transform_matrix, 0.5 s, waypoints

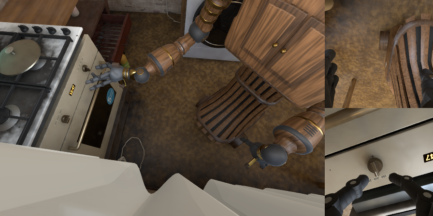R 570 -519 704, 71 -70 0, 68 69 25, 31, tips 0 -25 145, 23 101 131, 0 24 147, -23 102 129. L 171 237 519, -25 0 -97, 0 -100 0, 126, tips 0 76 145, 23 -74 147, 0 -74 147, -23 -74 147. Camera 539 65 1333, -17 -33 -93, -81 59 -6
right matrix: 0.171 0.682 0.711 0.570 0.177 0.688 -0.704 -0.519 -0.969 0.246 -0.003 0.704; gripper: 0.031; thumb: 0.000 -0.025 0.145; index: 0.023 0.101 0.131; middle: 0.000 0.024 0.147; ring: -0.023 0.102 0.129
left matrix: 0.969 0.000 -0.249 0.171 0.001 -1.000 0.003 0.237 -0.249 -0.003 -0.969 0.519; gripper: 0.126; thumb: 0.000 0.076 0.145; index: 0.023 -0.074 0.147; middle: 0.000 -0.074 0.147; ring: -0.023 -0.074 0.147

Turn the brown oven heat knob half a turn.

right matrix: 0.053 0.700 0.712 0.569 0.063 0.709 -0.702 -0.532 -0.997 0.082 -0.007 0.704; index: 0.023 0.103 0.129; middle: 0.000 0.025 0.147
